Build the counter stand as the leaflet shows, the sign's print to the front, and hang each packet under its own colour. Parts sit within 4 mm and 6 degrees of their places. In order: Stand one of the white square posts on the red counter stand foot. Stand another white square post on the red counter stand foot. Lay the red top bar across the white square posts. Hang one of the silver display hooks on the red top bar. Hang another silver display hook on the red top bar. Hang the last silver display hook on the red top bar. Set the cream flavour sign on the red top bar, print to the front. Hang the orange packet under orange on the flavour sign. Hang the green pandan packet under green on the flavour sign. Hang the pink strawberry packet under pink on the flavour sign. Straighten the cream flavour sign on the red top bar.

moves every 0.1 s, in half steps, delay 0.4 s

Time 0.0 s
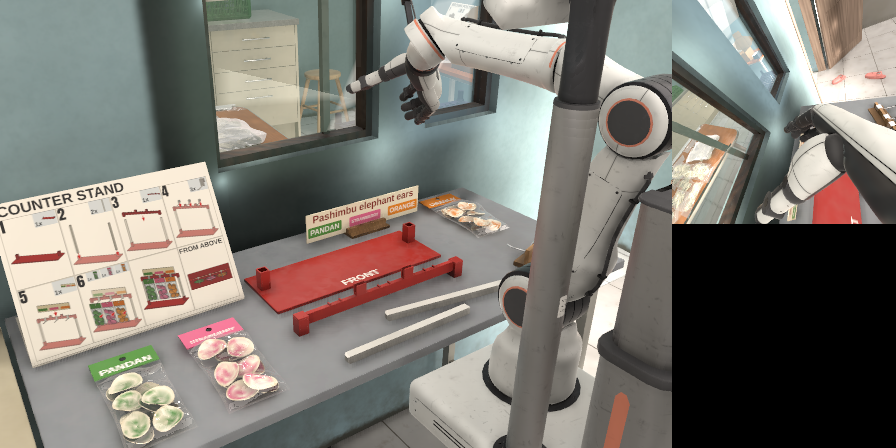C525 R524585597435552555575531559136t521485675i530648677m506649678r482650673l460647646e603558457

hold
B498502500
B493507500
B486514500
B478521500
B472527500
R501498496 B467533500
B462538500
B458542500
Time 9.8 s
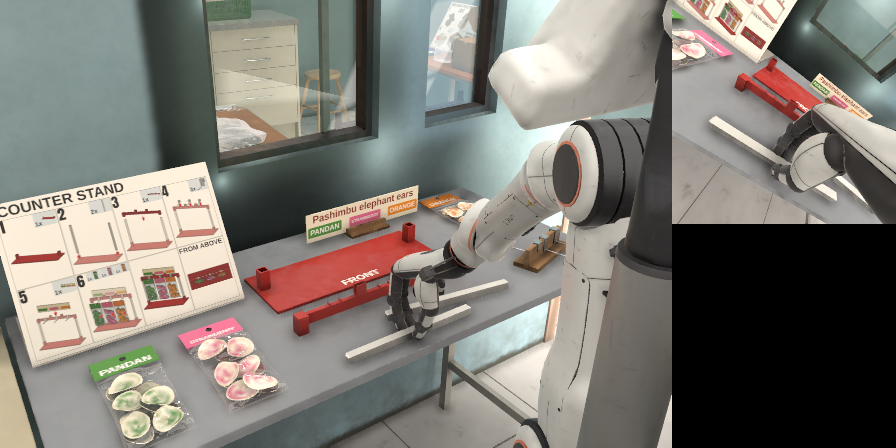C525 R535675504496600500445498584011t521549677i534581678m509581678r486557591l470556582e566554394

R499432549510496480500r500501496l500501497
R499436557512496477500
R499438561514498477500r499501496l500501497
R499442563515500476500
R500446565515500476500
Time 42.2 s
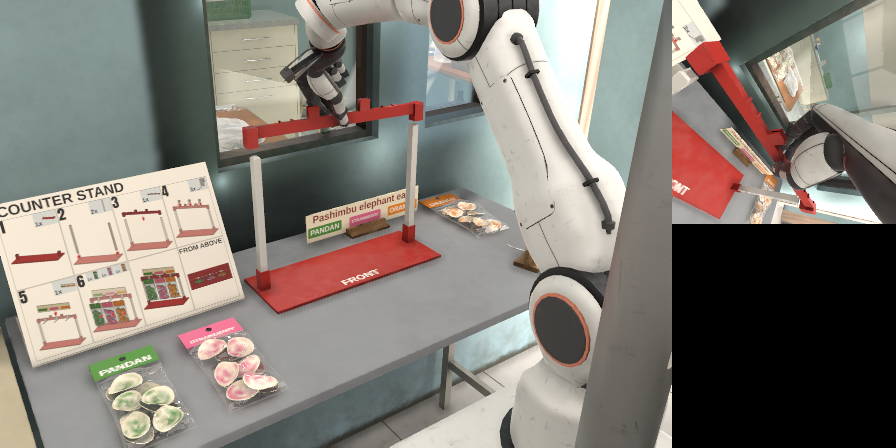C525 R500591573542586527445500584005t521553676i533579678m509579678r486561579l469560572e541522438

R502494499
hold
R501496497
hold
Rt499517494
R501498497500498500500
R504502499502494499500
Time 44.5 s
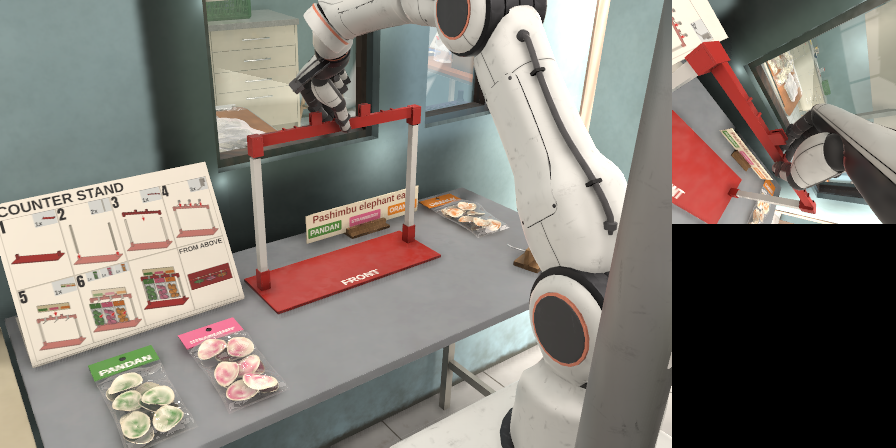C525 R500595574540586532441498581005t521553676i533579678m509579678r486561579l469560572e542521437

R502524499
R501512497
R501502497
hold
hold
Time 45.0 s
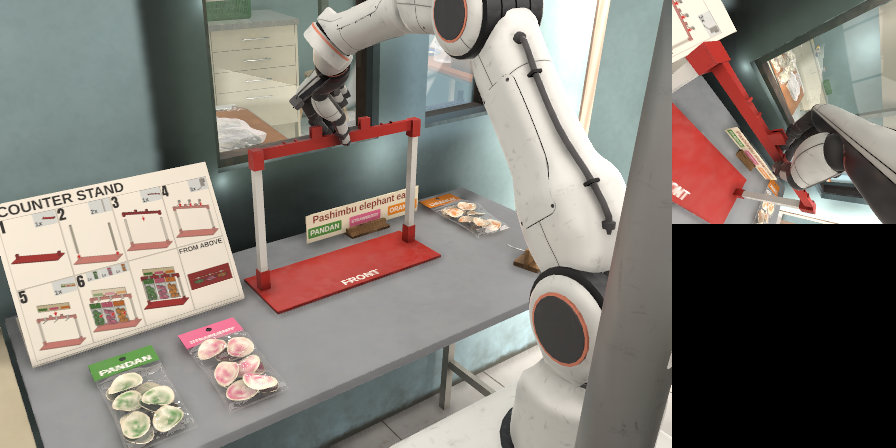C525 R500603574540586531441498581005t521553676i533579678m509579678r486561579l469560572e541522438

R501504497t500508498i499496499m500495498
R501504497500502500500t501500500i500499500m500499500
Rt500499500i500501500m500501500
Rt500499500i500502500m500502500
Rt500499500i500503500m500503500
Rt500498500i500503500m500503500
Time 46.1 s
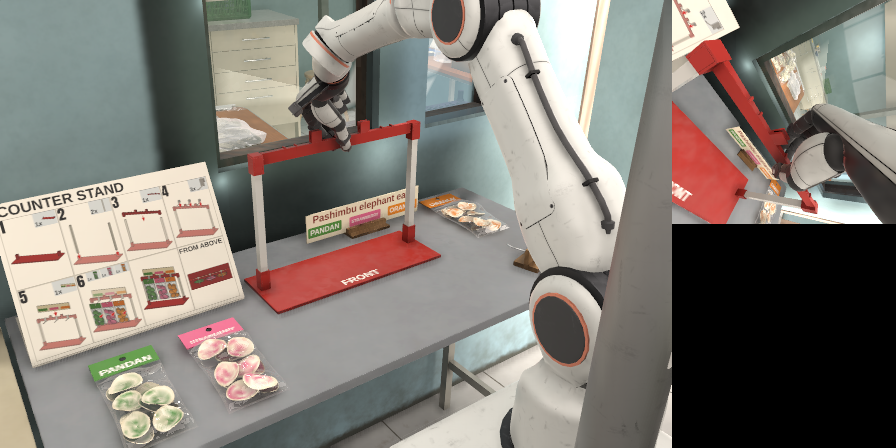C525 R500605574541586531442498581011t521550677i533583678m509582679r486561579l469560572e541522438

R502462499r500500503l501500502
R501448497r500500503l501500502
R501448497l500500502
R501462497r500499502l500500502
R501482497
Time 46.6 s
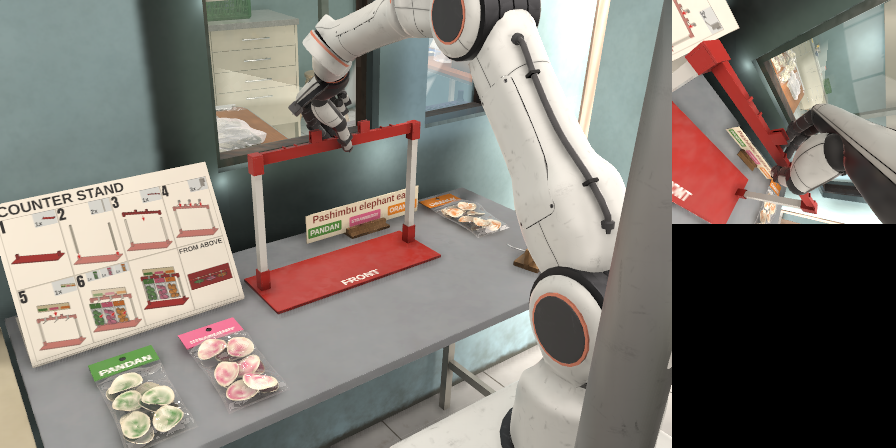C525 R500604574541586531442498581022t521545677i533587678m509589678r486558590l469556580e541522438

Rl501499502
hold
hold
Rt507494501i498504500m498492497r500497499l501498499
hold
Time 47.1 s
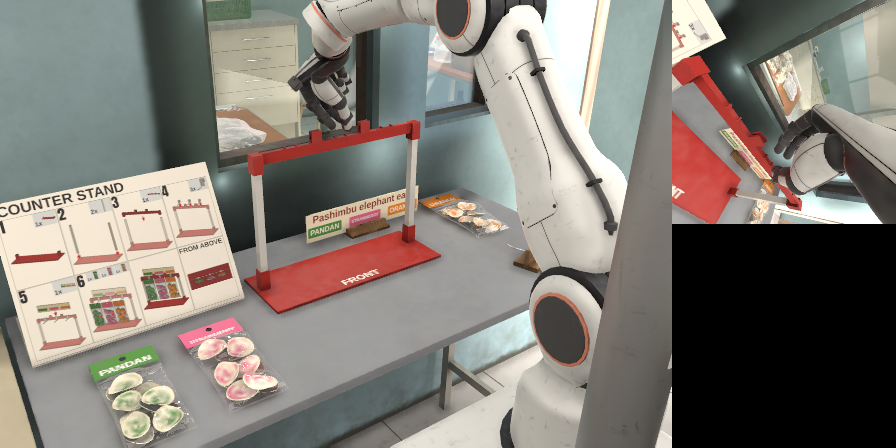C525 R500593574540586531442498581022t521545677i533587678m509589678r486557594l469556583e542521437

Rt507495500i498504500m498492496r500497499l501498499
Ri498503500m499492496r500497499l501498500
Rm500492496r500497499
Rm500493496r500497499l501499501
Rm500493496r500497500l501499501
Rm500493495
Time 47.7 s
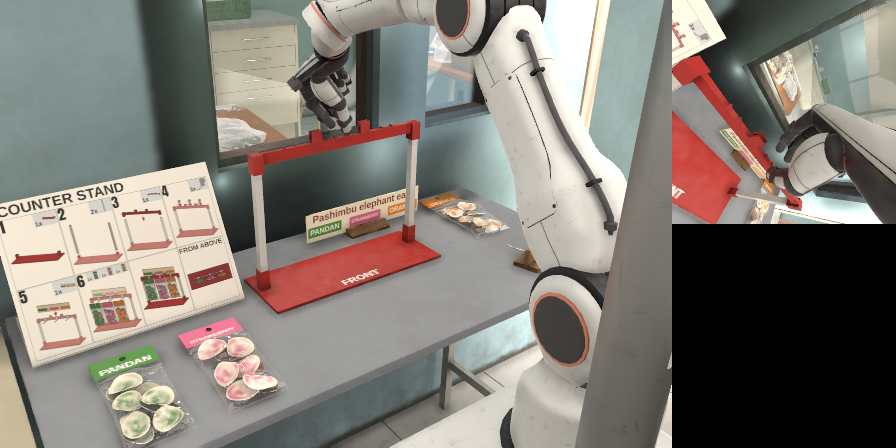C525 R500593574541586531442498581025t529539677i531592678m507580674r486553593l471553583e542521437

Rm500493495r500498501l502499501
Rm500493495r500498501
Rm500493495r500498501l501499501
Rm501494495r500498501l501499502
R504496499m500494495r500499501
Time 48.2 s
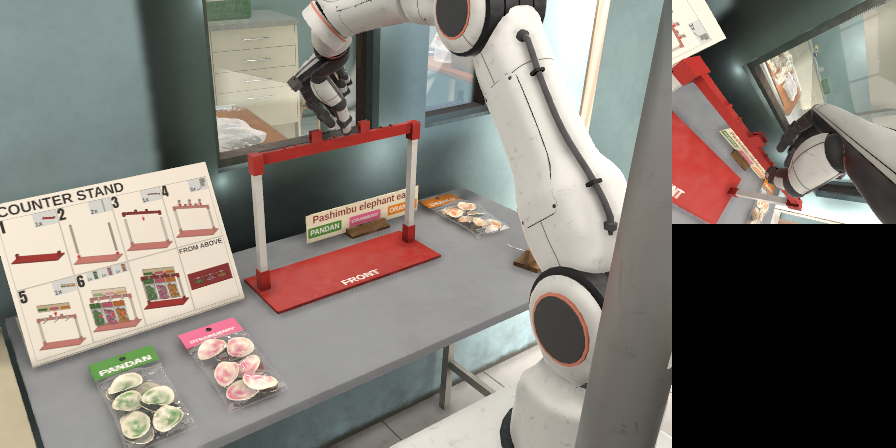C525 R500593574541586531442498581020t530539677i530593678m507567666r487549593l471551584e542521437

R520482502506500498500m499494495
R539466504511502496500m500494494l502499502
R564454505517504495500m500494494
R583456505519504494500m500494494
R594476506517502495500m501495494
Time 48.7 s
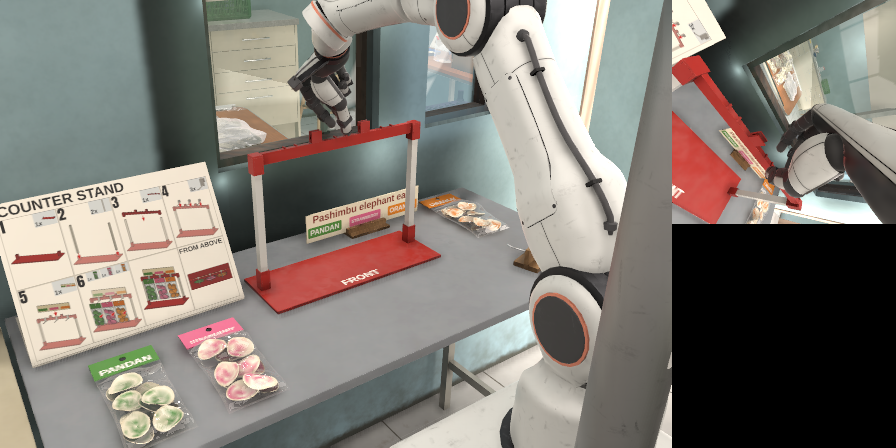C525 R501593574541586532442498581015t530539677i530593678m507557658r487547595l472549586e542521437

R598502504513500494500m501495494
R598526504508500493500m501495494
R596542505505498494500m500495494
R590550505501496496500m500496494
R588556506499496498500m500497495
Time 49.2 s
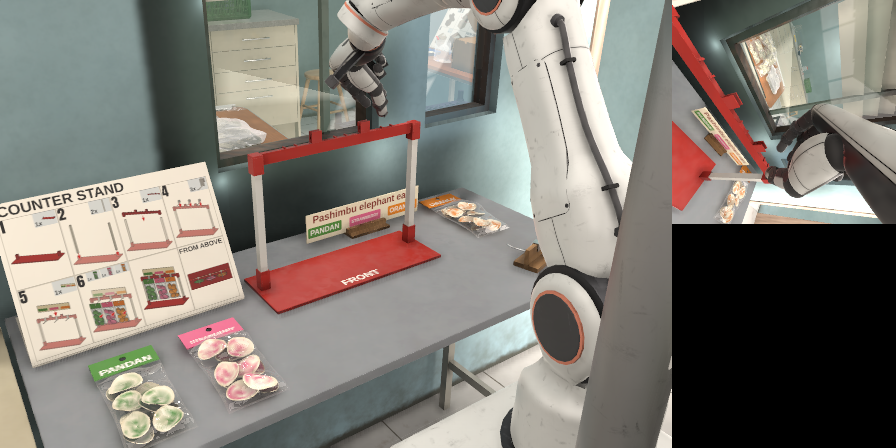C525 R521584576545578544443488581010t530539677i530593678m507547648r487547596l472548587e550514429

R586560506499496498500m500499496
R584562507497494499500m500500497
R583560509497494499500m500500497
R582560507497494499500m500500497
R571552507498494501500m500500497
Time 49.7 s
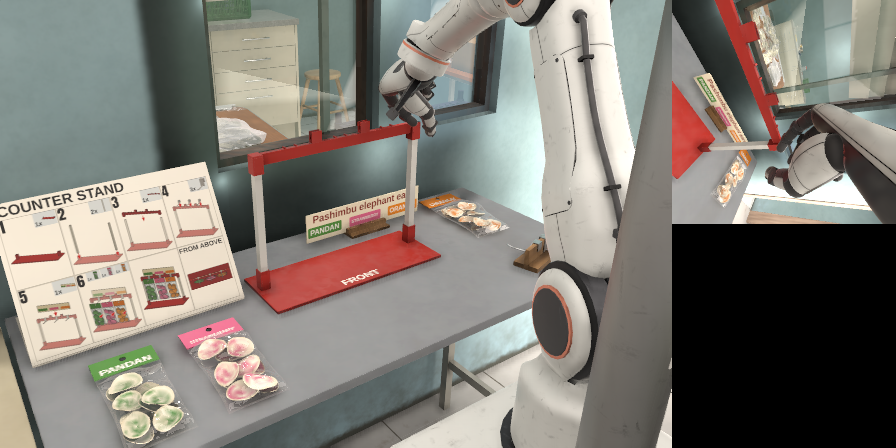C525 R546597578546575547440488579007t530539677i530593678m508541639r487547596l472548587e558512428

R562546503498494501500m500500497
R562546503496494501500m500500497
R571552505496494499500m500500497
R580558506496492499500m500500497
R583562505496492501500m500500497
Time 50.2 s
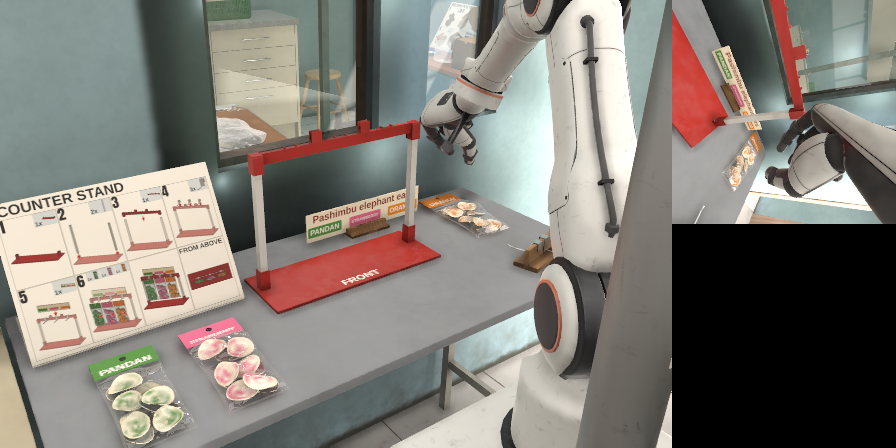C525 R568614580544576548435490575007t530539677i530593678m508541634r487547596l472548587e565515435

R583560503496492501500m500500497
R581560504496492501500m500500497
R581560504496492501500m500500497
R583560503496492501500m500500497
R583558503496490499500
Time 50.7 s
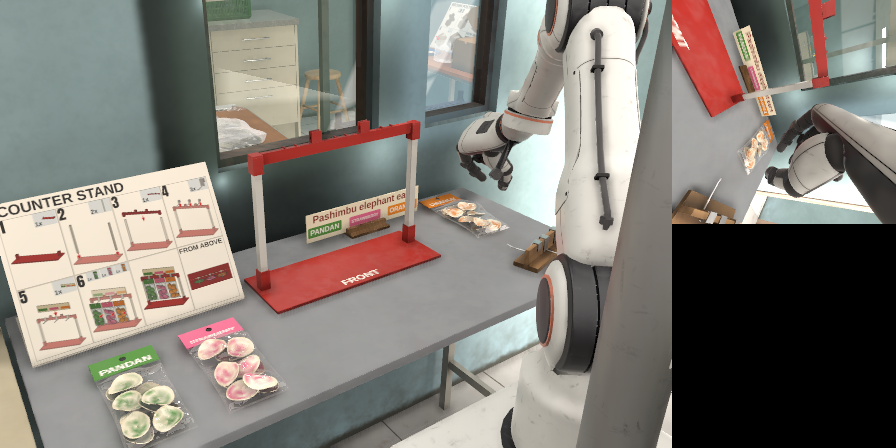C525 R588630582540578547430493571007t530539677i530593678m508541629r487547596l472548587e574522443

R580558502496490499500m500501498
R572552502496492499500m500501498
R557540501496494499500m500501498
R537524499m500501497
R516508497
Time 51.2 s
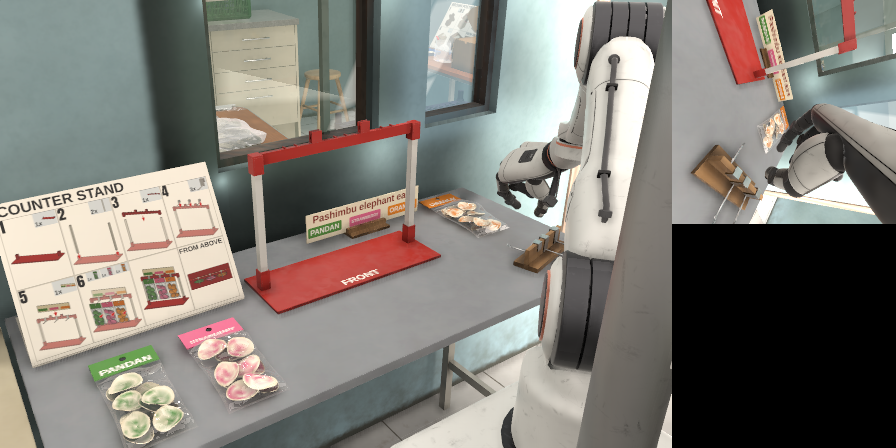C525 R610648583536581547424496565007t530539677i530593678m508541625r487547596l472548587e587534453

Rm500501497
Rm500501497
hold
R499498498m500501497
Rm500501497
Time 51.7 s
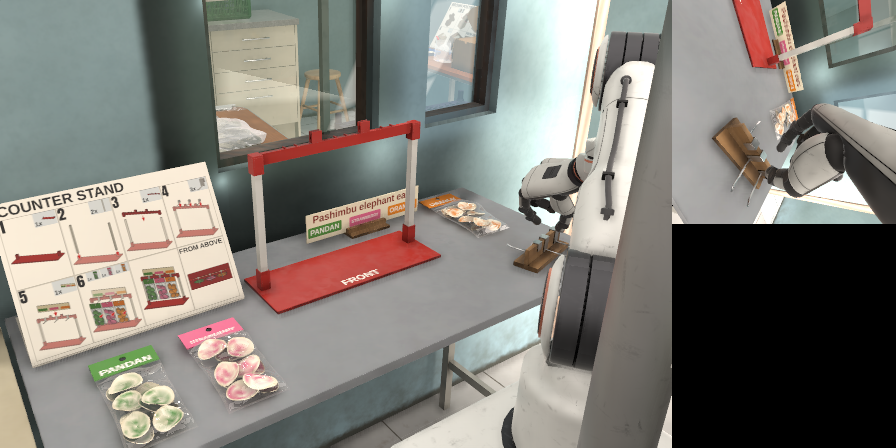C525 R621656583534582546421498562008t530539677i530593678m508542620r487547596l472548587e595544457

R497498499
Rm500501497
hold
Rm500501497
Rm500501497
Rm500501497
R497508497m500502497
R495524497m500502497
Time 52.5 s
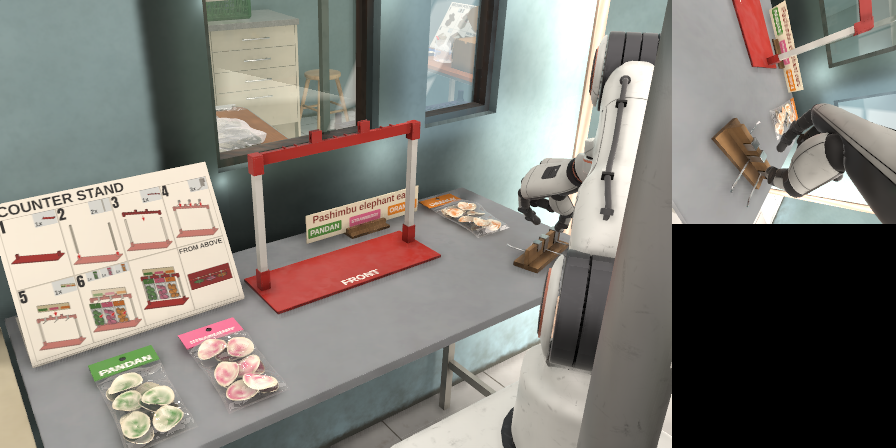C525 R621656583534582546422498562009t530539677i530593678m508545612r487547596l472548587e595544457

R495534497497500499500m500502497
R497534499m500502497
R499528496m500502497
R499522496m500502497
R499512498
hold
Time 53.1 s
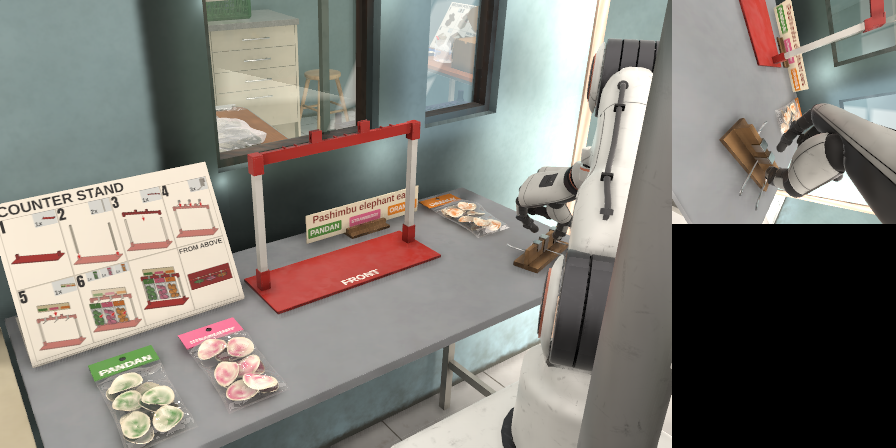C525 R620662583535582545422499562011t530539677i530593678m508548607r487547596l472548587e595547458

Rm500500499
hold
Rt499503500i500496500
Rt499511500i501494500
Rt499512500
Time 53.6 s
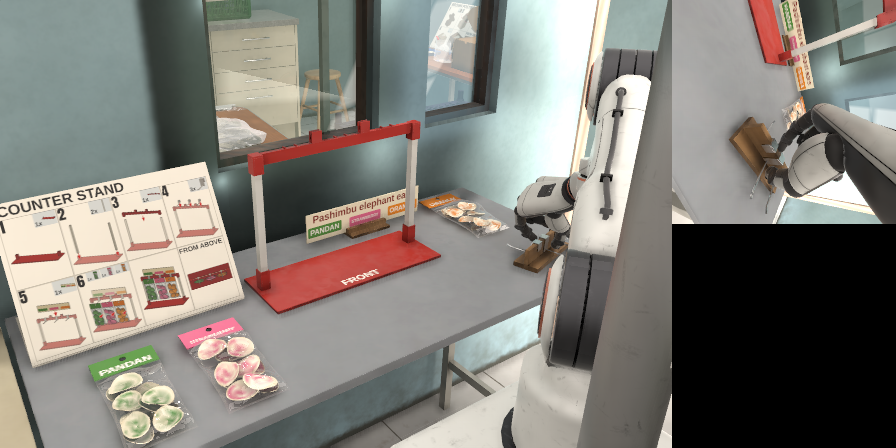C525 R620667583535582545422499562012t530539677i530593678m508550603r487547596l472548587e596550460

Ri501494500
Ri500494500
Rt500502500i500494500
Rt501504499i499495500
Rt501506499i499495500
Rt502508498i499493499
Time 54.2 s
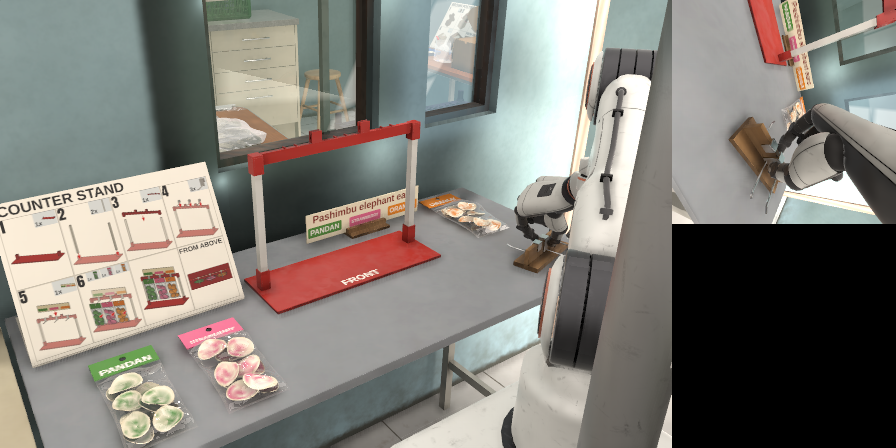C525 R620667583535582545422499562000t529550677i531587678m508550602r487547596l472548587e596550460

Rt502509498i499492498
Rt502510497
hold
hold
R499478498
